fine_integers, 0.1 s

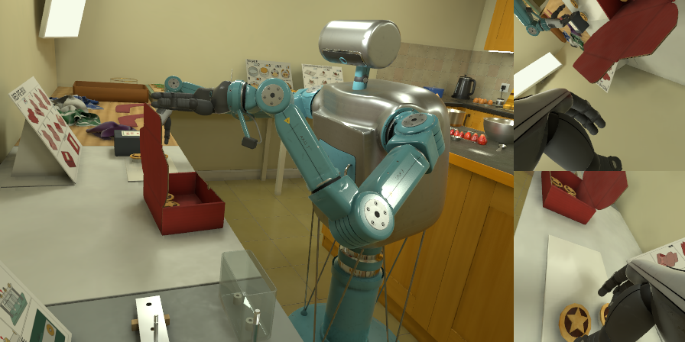R 596 -483 73, 0 1 -100, 64 77 1, 45, tips 15 6 124, 15 88 126, 7 43 74. L 680 153 330, 100 6 0, -6 99 14, 45, tips 15 -17 124, 21 -77 125, 4 -77 125. Base. Camera 784 923 458, -36 -88 -31, -93 35 10
59585,-48303,7327,10717,29518,172,4507,1479,576,12428,1483,8828,12569,652,4338,7370,68023,15260,32986,672,15711,1613,4517,1513,-1671,12416,2088,-7685,12511,377,-7693,12500,0,0,0

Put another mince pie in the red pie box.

59597,-48198,7345,10725,29501,64,4506,1489,574,12426,1487,8849,12568,653,4339,7381,68024,15257,32962,671,15710,1610,4555,1522,-1644,12416,2061,-7693,12506,379,-7700,12496,-7,17,5
